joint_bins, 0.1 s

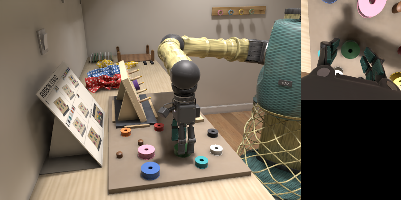R joints 99 29 82 75 -81 -89 85, 902 -134 838, 0 -1 -100, -65 -76 0, 72. Torso joints 456. Base. Camera 1474 235 1262, -70 -61 -37, -65 76 -2

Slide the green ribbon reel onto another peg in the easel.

126 128 129 129 126 128 129 164 128 128 128 128
